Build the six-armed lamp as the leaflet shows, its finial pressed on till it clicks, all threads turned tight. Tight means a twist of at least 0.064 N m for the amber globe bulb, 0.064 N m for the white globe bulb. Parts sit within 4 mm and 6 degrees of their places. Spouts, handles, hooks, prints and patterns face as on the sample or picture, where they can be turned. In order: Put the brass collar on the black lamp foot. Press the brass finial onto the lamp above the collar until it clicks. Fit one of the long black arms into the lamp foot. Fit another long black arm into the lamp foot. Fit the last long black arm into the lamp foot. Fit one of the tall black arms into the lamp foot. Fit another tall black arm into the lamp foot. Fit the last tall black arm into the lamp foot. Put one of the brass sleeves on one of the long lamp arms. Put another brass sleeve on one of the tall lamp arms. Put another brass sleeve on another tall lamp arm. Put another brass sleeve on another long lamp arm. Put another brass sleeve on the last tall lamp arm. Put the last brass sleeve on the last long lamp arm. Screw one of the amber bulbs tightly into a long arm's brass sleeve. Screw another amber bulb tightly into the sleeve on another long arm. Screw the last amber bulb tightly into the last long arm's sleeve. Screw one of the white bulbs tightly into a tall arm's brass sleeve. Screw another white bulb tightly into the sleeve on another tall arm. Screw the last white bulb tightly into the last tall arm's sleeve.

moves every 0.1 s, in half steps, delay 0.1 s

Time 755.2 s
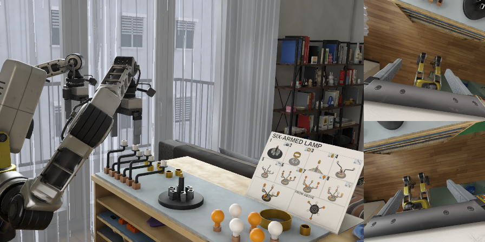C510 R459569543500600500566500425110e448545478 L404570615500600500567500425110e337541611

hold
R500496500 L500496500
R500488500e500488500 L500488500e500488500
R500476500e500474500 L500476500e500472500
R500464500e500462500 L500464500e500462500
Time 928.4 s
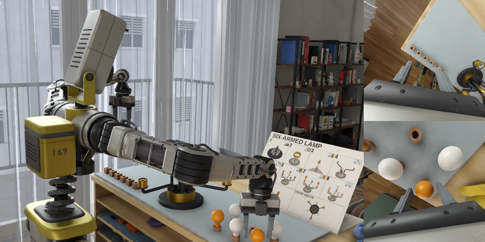C510 R560639526500600500600500494059e508569479 L435588696500600501589501455060e366553689

hold
R500500500
R500500500500500500482
hold
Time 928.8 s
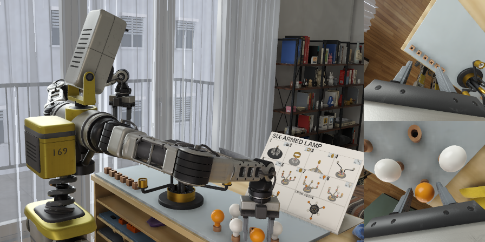C510 R560640526500600500600500494059e508569479 L435588696500600501589501455060e366553689

hold
hold
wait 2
R500486500500500500496
R500468500
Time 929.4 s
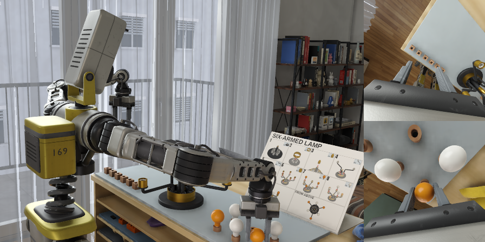C510 R560640526500600500600500494043e508569479 L435588696500600501589501455060e366553689

R498446502500498500500
R493432505500494500505
R477424517500478500500
R459428530500460500500
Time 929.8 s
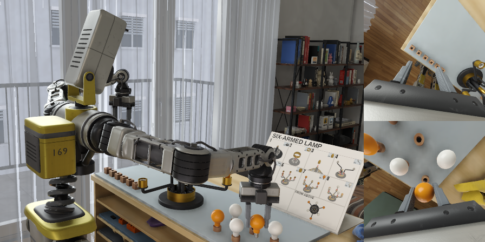C510 R559627527500600500600500499043e507567478 L435588696500600501589501455060e366553689

R441448541500442502500
R430470550498430502500
R425484555498426502500
R425488555500426502500
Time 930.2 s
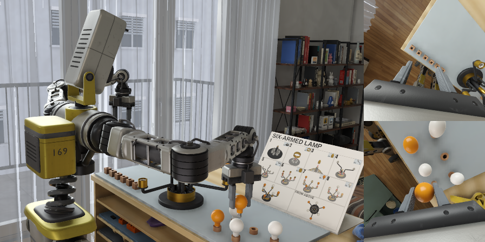C510 R543616538500600499587500550043e507566477 L435588696500600501589501455060e366553689

R425488553502426502500e510496512
R425488553500426500500e518496517
R423490555500426500500e524496526 Le498500500
R425490555500426502500
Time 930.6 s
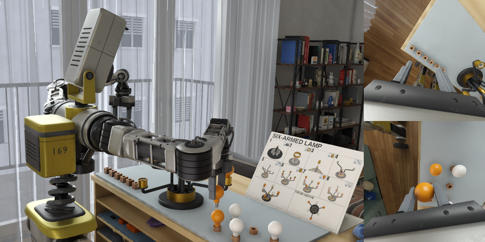C510 R526614550501600499545501589043e510566481 L435588696500600501589501455060e366552689

R425486555500426502500
R425488553500428500500
R425488553500428500500
R425488555500426500500e544496572
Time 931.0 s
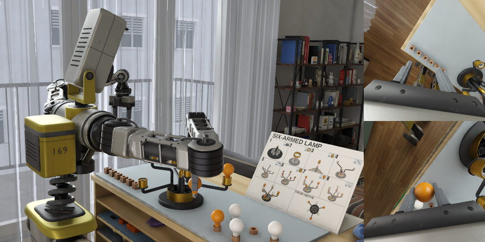C510 R510611562502600499490501599043e519566492 L435588696500600501589501455060e366552689

R425488555500426500500e544492584
R425488555500426502500e538496595
R425488555500426502500e535496603
R425488555502426500500e524492609
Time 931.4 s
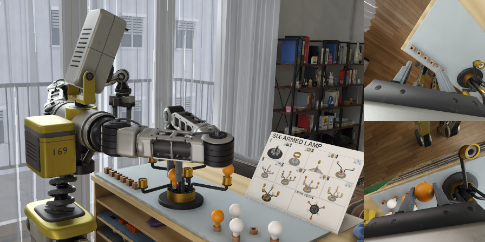C510 R495609573502600499443502582043e526565507 L435588696500600501589501455060e366553689

R425488555502426500500e515488614
R425488553500428500500
R427488551500430500500
R434488548502434500500
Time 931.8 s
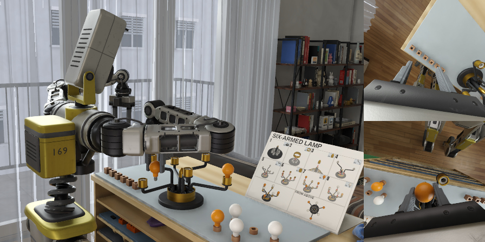C510 R476606586503600501405503532043e529562540 L435588696500600501589501455060e366553689

R450492537502452502500
R468496523500470502500
R484498512500486500500
R495500503500496500500
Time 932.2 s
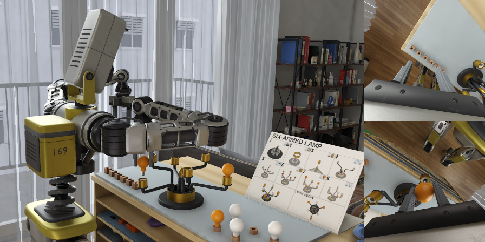C510 R469605592502600502400502507043e527562551 L435588696500600501589501455060e366553689

hold
hold
R500512498500500500508
R500524498
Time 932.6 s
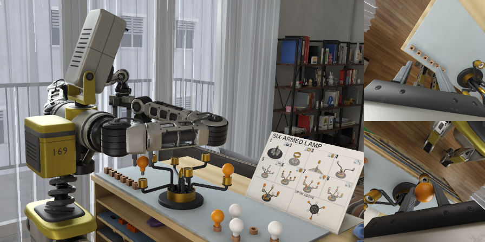C510 R469605592502600502400502506043e527562552 L435588696500600501589501455060e366553689

R502524500
R502520500502500498500
R500518500
R500516500500500500500
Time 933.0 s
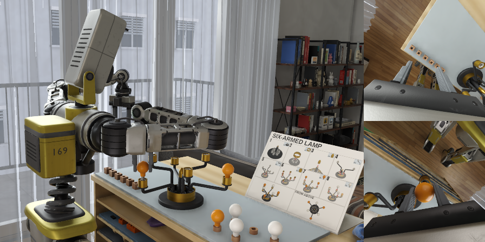C510 R469611592503600503400502506043e527566551 L435588696500600501589501455060e366553689

R500510500
hold
hold
R500500502502546500500
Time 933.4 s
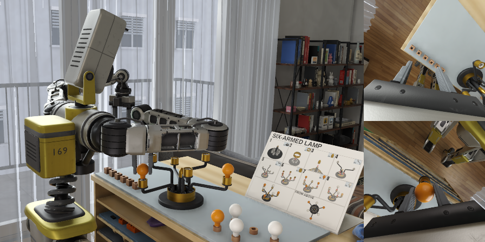C510 R469612592503600502400502506043e527566551 L435588696500600501589501455060e366553689

R500500502502592502500
R500502500502606502500
R500502500504608503500
R502502502504608501500
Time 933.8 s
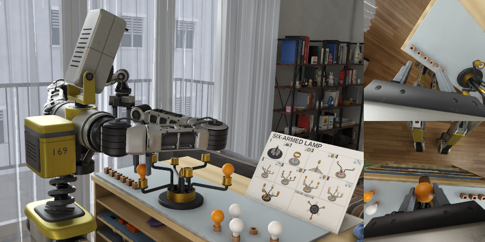C510 R468612592502600502431500572043e527566551 L435588696500600501589500455060e366553689

R502500502502608502500e500484498
R502500502502608502500
R502502500502610500500
R502502500502610500500
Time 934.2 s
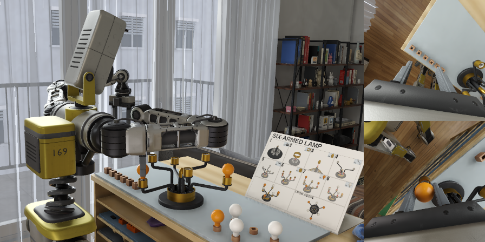C510 R468612592503600502507498600043e527563551 L435588696500600501589500455060e367553689

R500502502504608503500
R502502502504608503500
R502500500502608500500
R502500500502608500500
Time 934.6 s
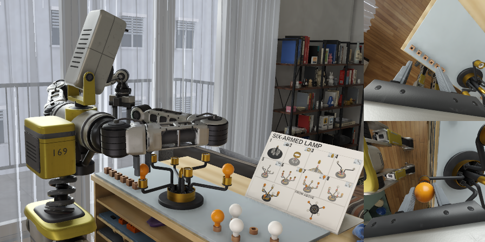C510 R469612592502600501571498570043e527562551 L435588696500600501589500455060e367553689

R502500502504608501500
R502500500504608501500
R502500500504608501500
R502500500502608500500
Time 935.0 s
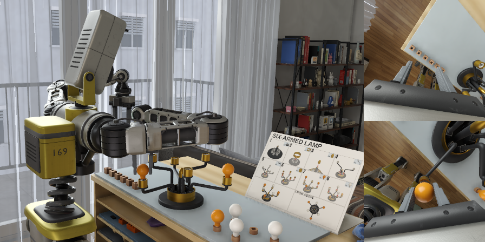C510 R469612593502600501600498496043e527561551 L435588696500600501589501455060e367553689

R502500500502610500500
R500502500502610500500
R500502500504608501500
R500500498504608503500
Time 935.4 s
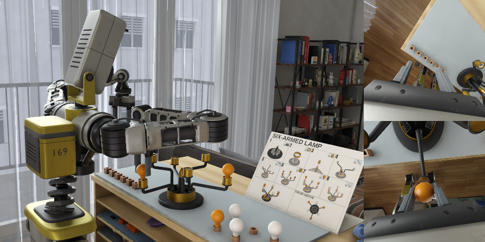C510 R469612593502600502556500417043e527559550 L435588696500600501589501455060e367553689

R502500498502608502500
R500502500502608502500
R500502500502600502500
R500500500502562500500
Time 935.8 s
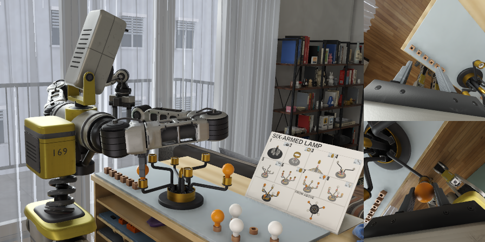C510 R469612592502600502480503402043e527557550 L435588696500600501589500455060e367553689

R500500500500522500511
hold
hold
R500500500500500500500
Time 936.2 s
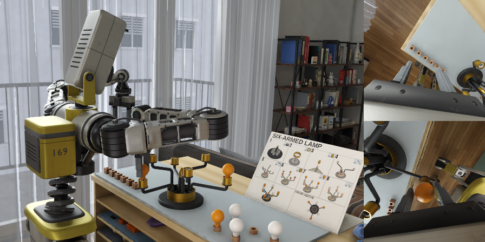C510 R469612592502600502470503405054e527557550 L435588696500600501589501455060e367553689

R500500500500492500500
R500500500498454500500e500500502
R500500500498412498500
R500502500498394498500
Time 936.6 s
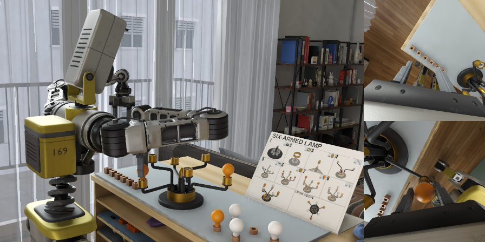C510 R469612592502600502504502400054e527557550 L435588696500600501589501455060e366552689

R500500500498392498500
R500500502496392497500
R500500500496390497500
R500500500496390499500e500502500
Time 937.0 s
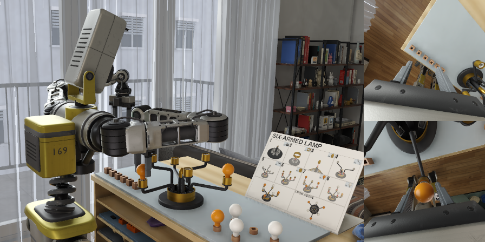C510 R469612593503600502577499436054e527560551 L435588696500600501589501455060e366553689

R500500500498390500500
R500500500498390498500
R500500500498390498500
R498500500496392497500
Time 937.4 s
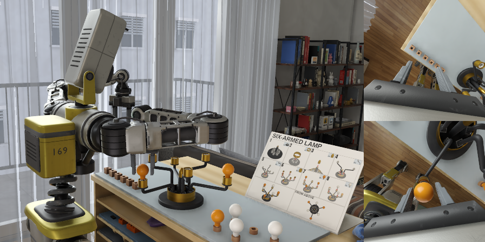C510 R469612593502600502600498504054e527561550 L435588696500600501589501455060e366553689

R500500500496392497500
R500500500498390498500
R500500500498390498500
R500500500498390498500
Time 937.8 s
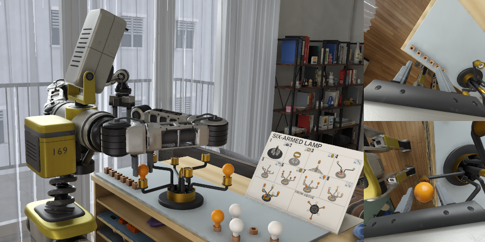C510 R469612593503600502565497576054e527563551 L435588696500600501589501455060e366553689

R500500500496390497500
R500500498496392497500e500498500
R498500500498392498500
R500500500498390498500
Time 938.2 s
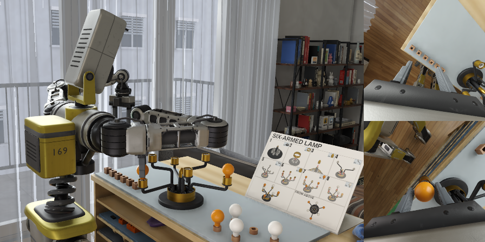C510 R469612592503600502487499599054e527564551 L435588696500600501589501455060e366553689

R500500500496390497500
R500500500496392499500
R500500500498390500500
R502500498498390498500
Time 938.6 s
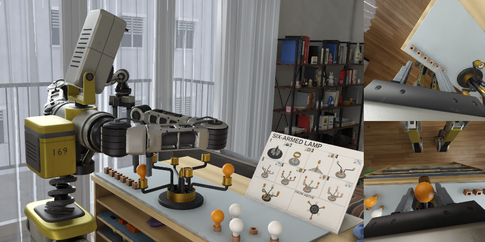C510 R469612592502600502412501548054e527566551 L435588696500600501589500455060e366553689

R502500498498390498500
R500500500498390498500
R500500500498392498500e500498498
R500500500496392497500
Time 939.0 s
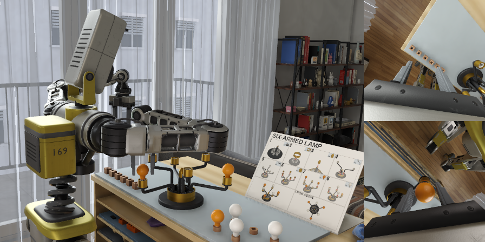C510 R469612592502600503403503477054e527567551 L435588696500600501589501455060e366553689

R500500500496398497500
R500500502498436500500
hold
hold
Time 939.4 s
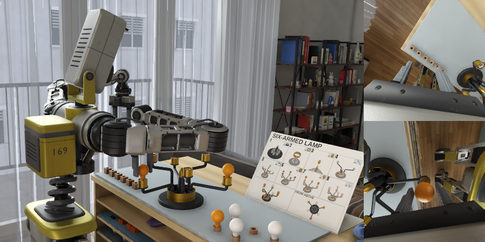C510 R469612592502600502432503427054e527567551 L435588696500600501589501455060e366553689

R500500498500500500500
R500500500500500500487
R500500500
hold
hold
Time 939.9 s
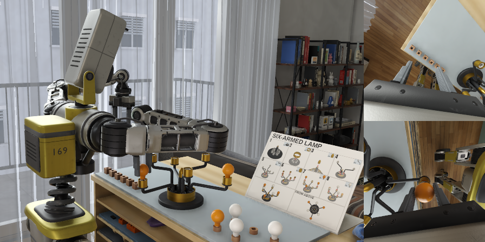C510 R469612592502600502432503427044e527567551 L435588696500600501589501455060e366553689

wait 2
R500502500502546500500
R500502500502592502500
R500500500502608502500
R500500500502610502500
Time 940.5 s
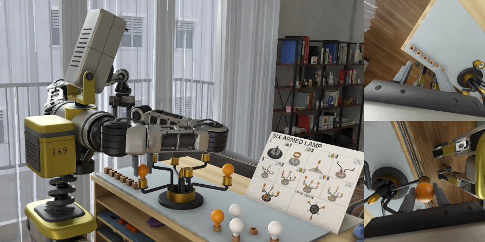C510 R469612592502600502411503454043e527567551 L435588696500600501589500455060e366553689

R500502500504610503500
R500502500504610501500
R500502502502610500500
R500502502502610502500e499490504
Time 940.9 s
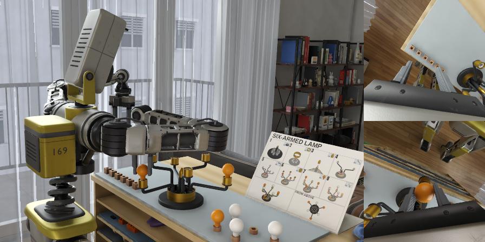C510 R468613592503600503410501544043e527566551 L435588696500600501589501455060e366553689

R502502500502610502500
R502502500502608502500
R502500502502608502500
R502500502502610502500
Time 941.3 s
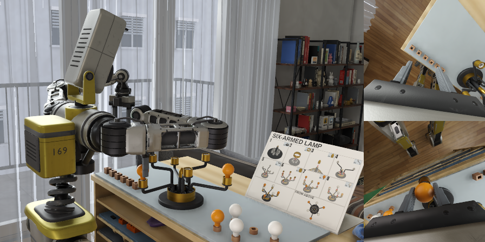C510 R468613592502600502472499596043e527565551 L435588696500600501589500455060e366553689

R502502502502610500500
R502502500502610500500
R502502500504610503500e498490498
R502502500504610503500
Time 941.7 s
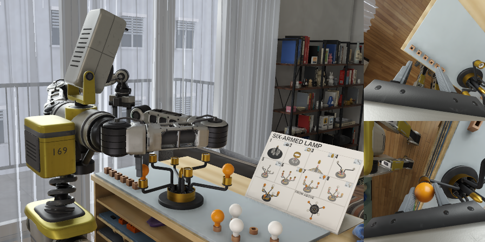C510 R469613592503600502553497585043e527563551 L435588696500600501589500455060e366552689

R502502500502610502500
R502502502502608502500
R500500502502608500500
R502500500502610500500e503488496
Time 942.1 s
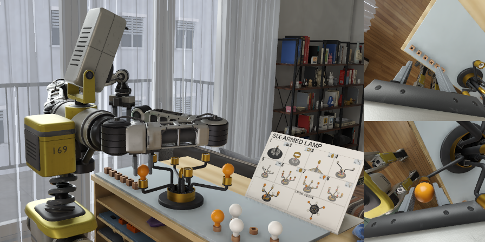C510 R469613593502600501598498518043e527562551 L435588696500600501589501455060e366552689

R502502500504610503500
R500500500504610503500
R500500500502610502500
R500502498502608502500
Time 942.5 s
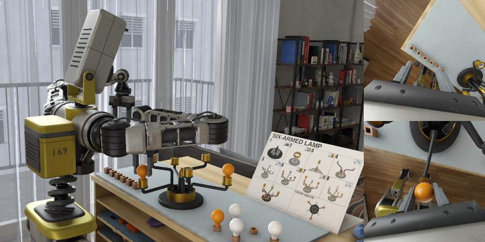C510 R469613593502600502579500439043e527560550 L435588696500600500589501455060e366553689

R500502498502608500500
R500500498502610500500
R500500500502610502500e498486500
R500500500502602502500
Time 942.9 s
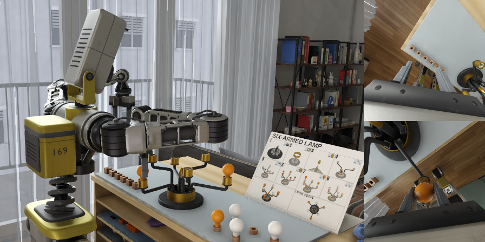C510 R469613592502600502519501402043e527559550 L435588696500600501589501455060e366553689

R500500500502564500500
R500500500502522500510
hold
hold
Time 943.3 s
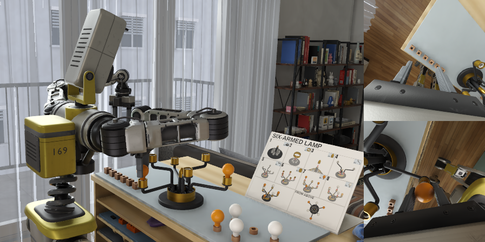C510 R469613592502600502470503405053e527558550 L435588696500600501589501455060e366553689

hold
R500500500498492500500
R500500500498454500500
R500500500498412498500
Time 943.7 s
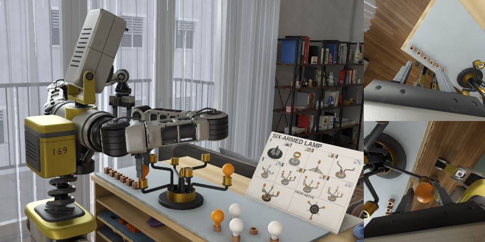C510 R469613592502600502477502403053e527558550 L435588696500600501589501455060e366553689

R500502500498394498500
R500502500496390497500
R500500500496390497500
R500500502498392500500
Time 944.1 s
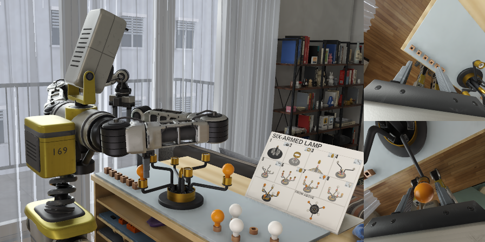C510 R469613592502600502553500416053e527560550 L435588696500600501589501455060e366553689

R500500502498392500500
R500500500498390498500
R500500500498390498500e498498502
R500500500496390497500
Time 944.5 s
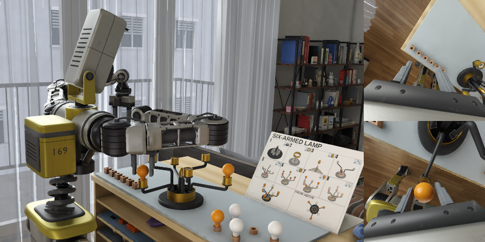C510 R469613593502600502600498493053e527562550 L435588696500600501589501455060e366553689

R500500500496390497500
R498500500498390498500
R498500498498392498500
R500500498498392498500
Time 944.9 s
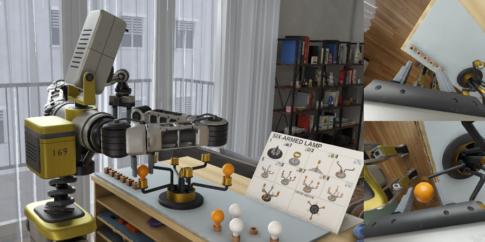C510 R469613592503600502572497569053e527563551 L435588696500600501589500455060e367553689

R500500500498390498500
R500500500496390497500
R500500500496390497500e500498502
R500500500498392498500
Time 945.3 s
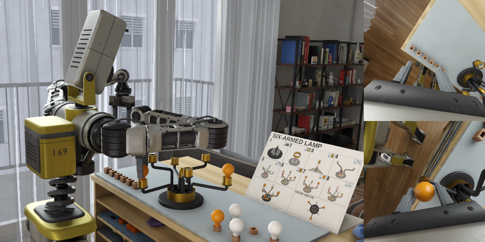C510 R469613592503600502508498600053e527565551 L435588696500600501589501455060e367553689

R500500500498392498500
R500500500496390497500
R500500500496390497500
R500500500498390500500
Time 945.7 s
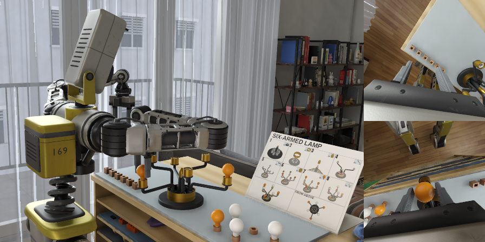C510 R469613592503600502424501565053e527566551 L435588696500600501589501455060e366553689

R500500498498390500500
R502500498498392498500
R502500500498392498500
R500500500498390498500
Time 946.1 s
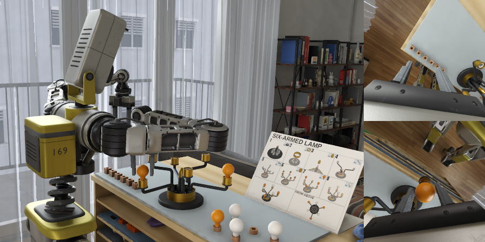C510 R469613592502600502400502498053e527567551 L435588696500600501589501455060e366553689

R500500500498390498500e500496498
R500500502496398497500
R500500502498438498500
R500500500500478500500
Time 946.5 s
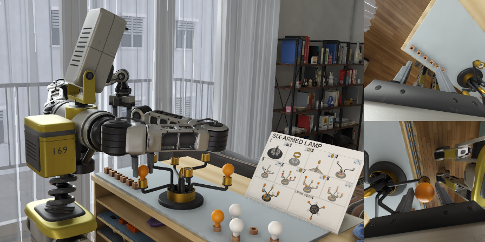C510 R469613592503600502431503428053e527567551 L435588696500600501589500455060e366552689

hold
hold
R500500500500502500488
hold
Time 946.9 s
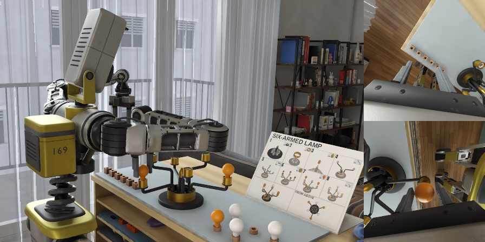C510 R469613592502600502432503427048e527567551 L435588696500600501589501455060e366552689

R500500500500500500500
hold
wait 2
R500500500500546500500
R500502500502592502500
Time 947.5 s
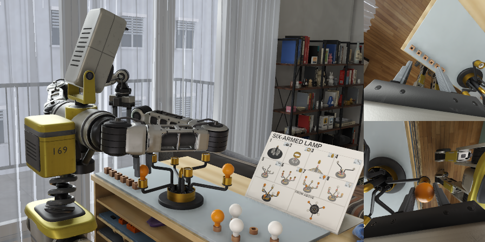C510 R469613592502600502432503427044e527567551 L435588696500600501589501455060e366552689

R500502500504608503500
R500502500502610502500
R500500500502610502500
R500502500502610502500
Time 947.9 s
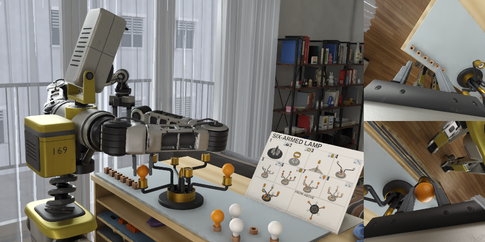C510 R469613592502600502400502504044e527567551 L435588696500600501589500455060e366552689

R500502500504610503500
R502502502502610500500e502490502
R502500502502608502500
R502500502502608502500
